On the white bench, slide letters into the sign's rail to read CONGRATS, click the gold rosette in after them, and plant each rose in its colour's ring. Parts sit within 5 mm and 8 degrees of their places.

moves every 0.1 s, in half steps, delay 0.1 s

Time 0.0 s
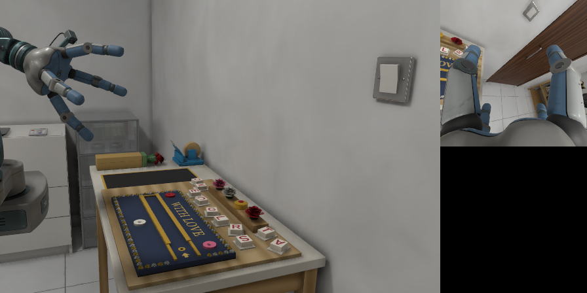C513 R440521435591538486485500401161t500407658i593500658m500593658r407500658e330520483

hold
R502506503501500502500e525498518
R504516507502500503500e580494553
R512528516505498509500e617494564
R524540532509496516500e591492537
R536550553515492526500t500509500i491500500m500491500r509500500e549486513
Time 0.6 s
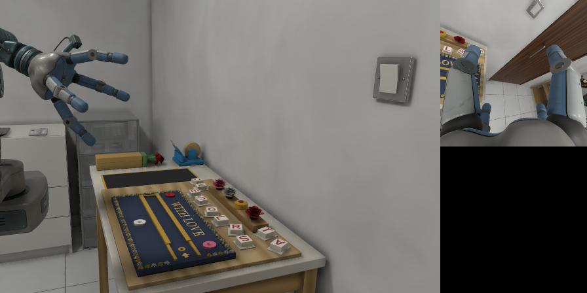C513 R442525437590542487484502401161t500407658i593500658m500593658r407500658e344520492

R546558575520492534500t500512500i488500500m500488500r512500500e536474506
R554562591521492539500t500511500i489500500m500489500r511500500
R556560599520494537500t500511499i490500499m500490499r510500499
R553556606519494535500t500511500i489500500m500489500r510500500
R551554609517496532500t500511500i489500500m500489500r511500500
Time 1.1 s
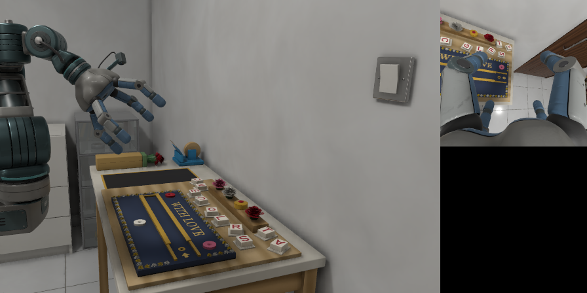C513 R455542459572569502488515402135t500424658i578500658m500578658r422500658e357513497

R548552613514496527500t500512500i489500500m500489500r511500500
R546552617512496521500t500511500i489500500m500489500r511500500
R546550617512498516500t500511500i489500500m500489500r511500500
R548550616512498512500t500512500i489500500m500489500r511500500
R549548615511498507500t500512500i489500500m500489500r511500500
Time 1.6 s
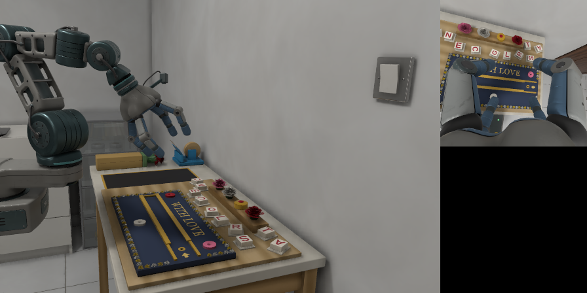C513 R467556490555583514486525404101t500442658i561500658m500561658r438500658e363496501

R549548615511498503500t500512500i488500500m500488500r512500500
R549548615512498500500t500510500i488500500m500488500r512500500
R551552614512498500500t500505500i489500500m500488500r512500500
R552554611512498500500t500503500i494500500m500494500r506500500
R551562609512498500500t500502499i498500499m500498499r502500499
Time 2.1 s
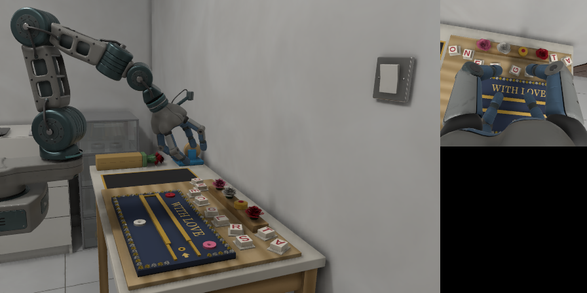C513 R480571520550584523486534407069t500457658i545500658m500544658r456500658e380486499

R547570603511500498500t500507499i492500498m500493498r507500498
R543584593509500499500t500501500i498500500m500498500r502500500
R536590576506498499500
R525590550
R514580527503500498500
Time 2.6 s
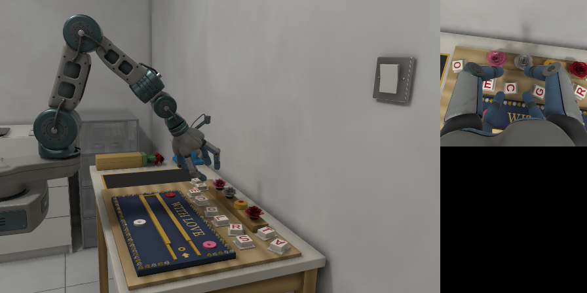C513 R491592543548583528486539409063t500459657i541500658m500541657r459500658e407488508

R506558510
R502538503
R500520500
R500510500
hold
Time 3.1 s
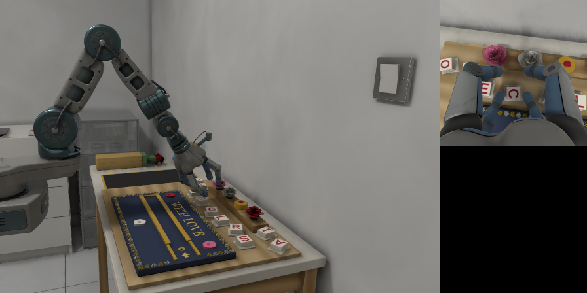C513 R492605546549582529486540410064t500459657i541500658m500541658r458500658e418493512

hold
hold
R503508501
R504518502499498498500
R502526503
R500526500
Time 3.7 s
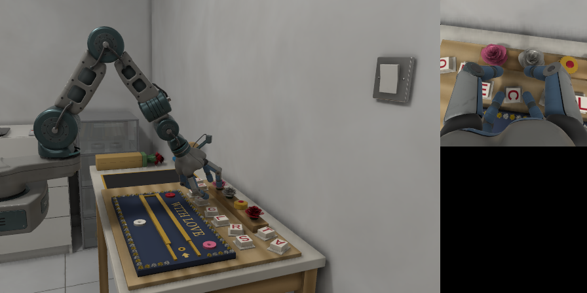C513 R492607546549582529487540409064t500459657i541500658m500541658r458500658e420495513

R500522500
R500516500t500505500i494500500m500494500r506500500
R497508499
Rt500503499i495500499m500495499r505500499
R496502498t500509497i485500495m500485495r516500495
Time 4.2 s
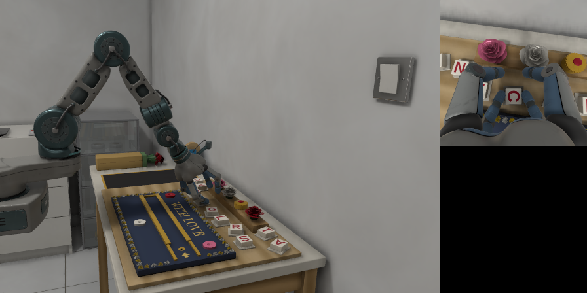C513 R492612546549582529487540409055t500463657i537500658m500537658r463500658e424497514

Rt500501500i499500500m500498500r502500500
R499502498i503500501
hold
hold
R499488498
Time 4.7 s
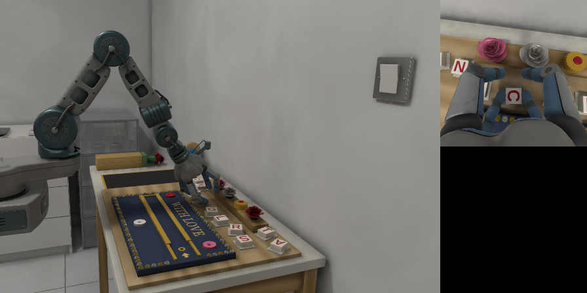C513 R491612546549582529487540409053t500465657i535500657m500537658r463500658e424497514

R499474494500496500500r502500499
R497462476500486500500m500498499
R496458454499474498500
R493466425499458498500m500497499r503500499
R491476406499446498500
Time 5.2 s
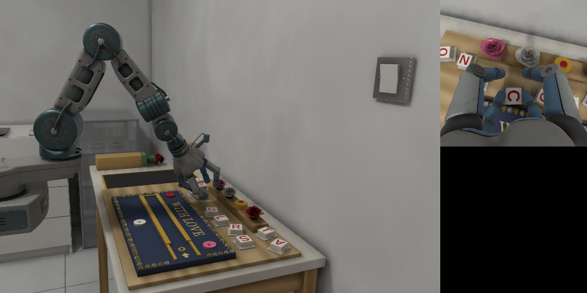C513 R490604539546582535500540408053t500465657i536500657m500537658r463500658e420493507

R491484394498440497500
R487488392498440497500
R487492392501440497500r503500499
R488496389501442497500m500496499
R487496387501442497500r504500499
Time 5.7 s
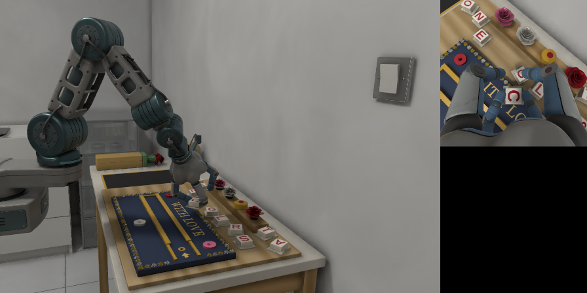C513 R487601512525582552547537420053t500465657i536500657m500537658r463500657e426493479

R485496388500442496500
R486498385500444496500
R486500383501446497500
R486500383501448497500
R487502384501452497500m500495498
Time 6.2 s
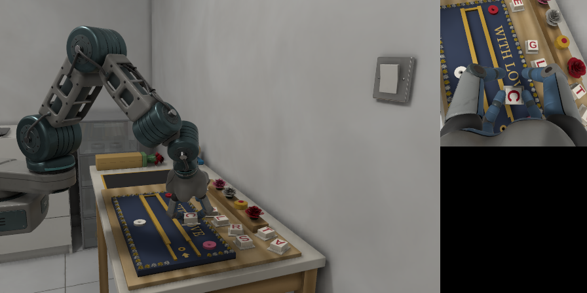C513 R482600481499581558582534454053t500465657i536500657m500537658r464500657e433499454

R488508398499462498500
R491512415500472500500
R494518443500484500500m500496499r505500499
R497522467500494500500
R499518487
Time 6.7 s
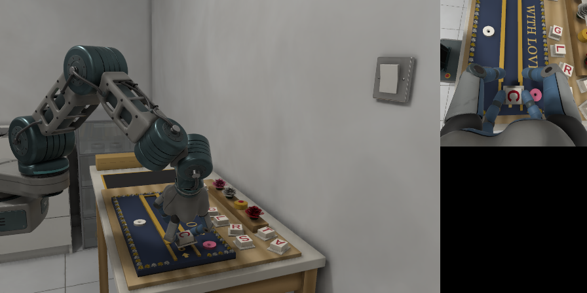C513 R479603459485581557592533477052t500465657i536500657m500536657r464500657e438510437

R501512497
hold
Rm500495499
hold
hold
R498502504491502496500
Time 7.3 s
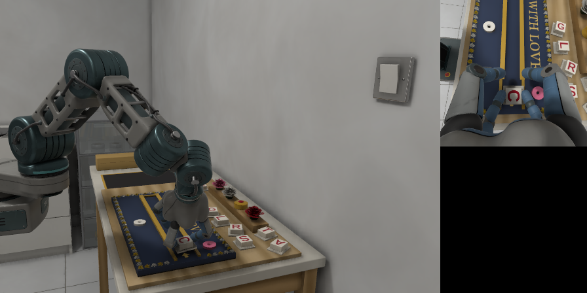C513 R479605458485581556592533477053t500465657i536500657m500536657r464500658e439511436

R494506506484504493500m500495499r505500499
R494504506487502494500
R497504499
R501506497r506500499
R500506500
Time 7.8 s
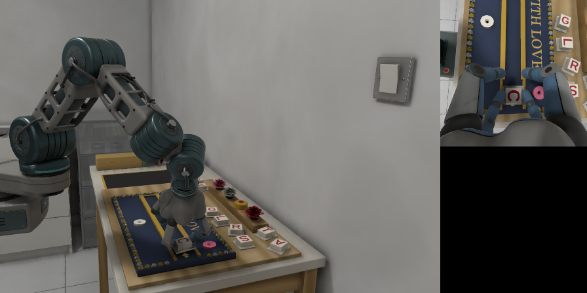C513 R479606459489586550592527474053t500465657i536500657m500536658r464500658e436506441

R497504499
R497504499
R500504500497500506500
R504506502494500513500
R506506503494500513500m500494499
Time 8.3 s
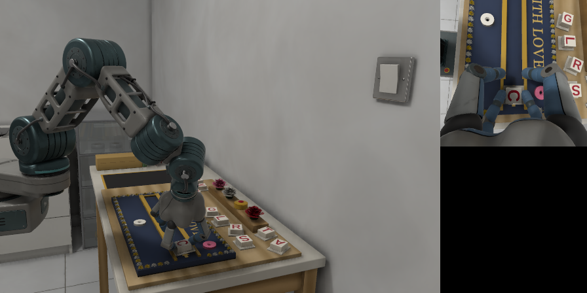C513 R478607459487586550592529474053t500465657i536500657m500536658r464500658e437506441

R505506501494500510500
R503504501497500506500r505500498
R501502502m500494498
hold
hold
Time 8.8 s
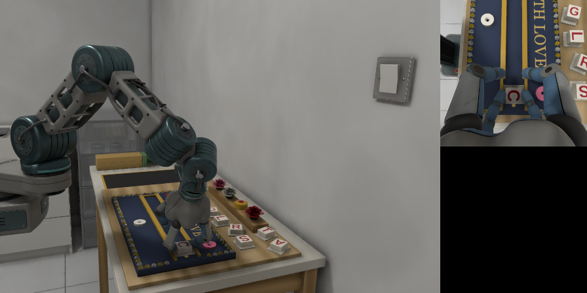C513 R479608459480587546589535472052t500465657i536500657m500536658r464500658e440509443

R500494500
R500488500
R500484500
R500486500
R500492500
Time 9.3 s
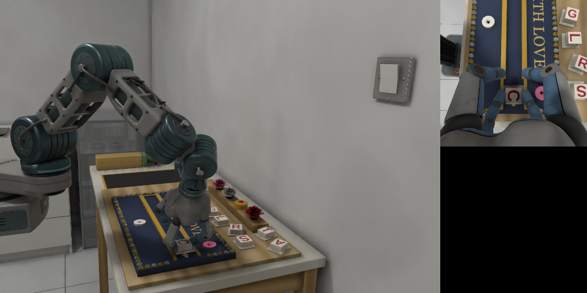C513 R479606459480587546589535472052t500465657i536500657m500536658r464500658e439508443

R500496500
Rr506500498
hold
hold
R500494500501500495500
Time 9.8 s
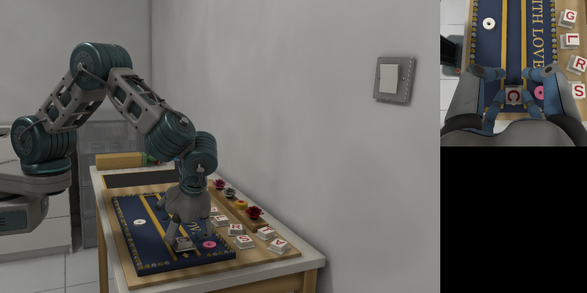C513 R479605459480586546589535472052t500465657i536500657m500536658r464500657e439508443

R497490499504500491500
R496494498504500486500
R496504498504500486500
R497506499501500490500
R497506499
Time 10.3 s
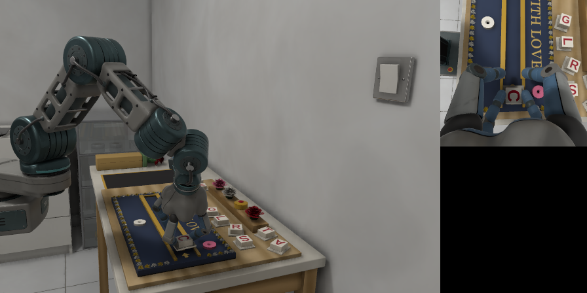C513 R479605459488587548592528473052t500465657i536500657m500536658r464500657e436505443

Rm500494498
hold
hold
R500504500
R501510502
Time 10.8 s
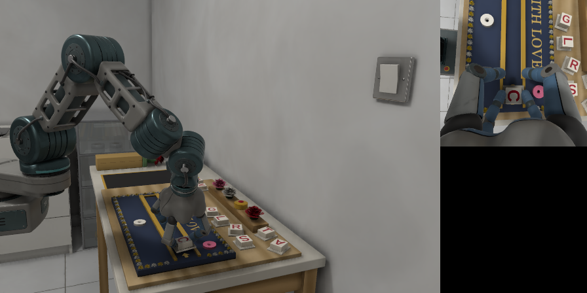C513 R479605459490587548593526473052t500465657i536500657m500536657r464500657e435504443

R501510502
R500506500
R499504498
R496504498499500503500
R500506500497500506500
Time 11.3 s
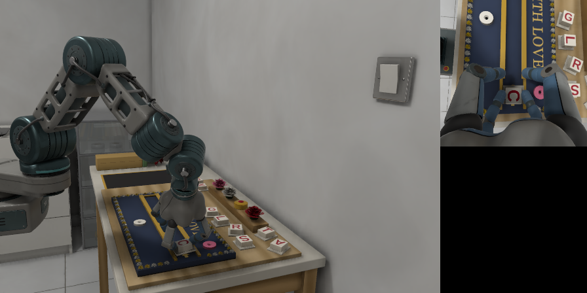C513 R478607459489587548593526473052t500465657i536500657m500536657r464500657e436505442

R504506502495500512500
R506506503494500513500
R505506501495500512500r506500499
hold
R501502502
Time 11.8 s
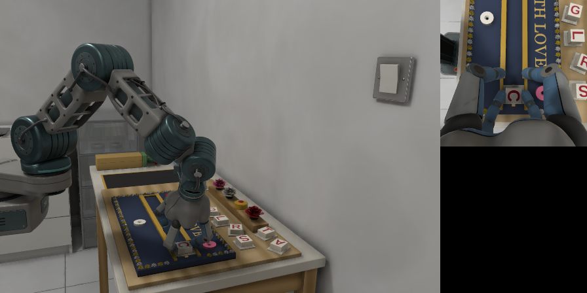C513 R479609459481587545590534472052t500465657i536500657m500536657r464500657e440508444

hold
hold
R500496500
R500490500
R500486500
R498486501
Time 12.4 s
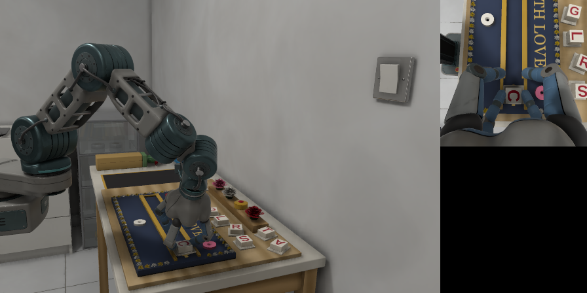C513 R479607459481587545590534472052t500465657i536500657m500536657r464500658e440508444

R501490502
R501494502
R500498500
hold
Rr507500498
hold
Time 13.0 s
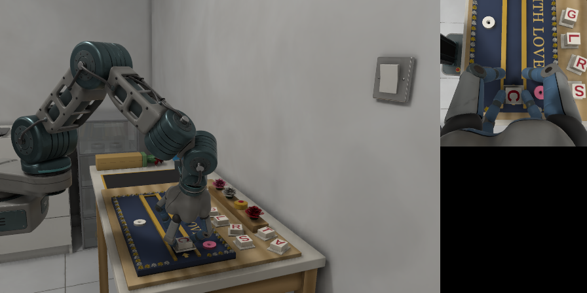C513 R479606459481587545590534472052t500465657i536500657m500536657r464500658e439507444

Rm500494499
R500494500501500495500
R497490499504502491500m500494499
R495494499505502488500
R495504496505502485500
R498508497
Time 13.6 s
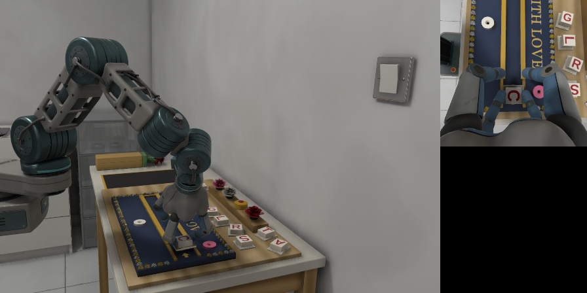C513 R479604459486587547591530472053t500465657i536500657m500536658r464500658e436505443

R499506498
Rm500494498r507500497
hold
hold
R500500500r506500498
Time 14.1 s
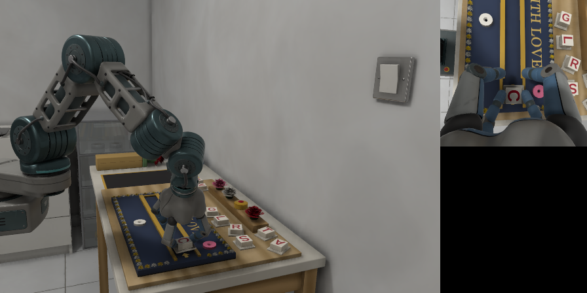C513 R479606459490587548592526472053t500465657i536500657m500536658r465500657e435504443

R500502500
R498504501499498498500
R498506501
R500504500m500493498r506500499
R500504500
